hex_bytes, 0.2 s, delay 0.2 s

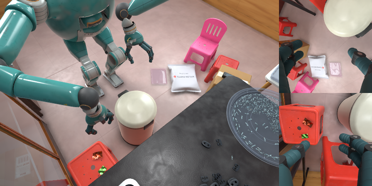R -166 698 284, 0 100 1, 68 -1 74, 56, tips 0 -39 146, 12 34 147, -12 34 147. L 7 622 604, 31 91 -29, -91 37 19, 87, tips 0 53 146, 12 -51 147, -12 -51 147. Camera 1242, 0 84 54, 100 0 0

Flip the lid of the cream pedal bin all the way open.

73566F9B47F48177ECB6780082A80280081980D80081980D8A7A1E9068808D19FF4D6800800800800800800800800800
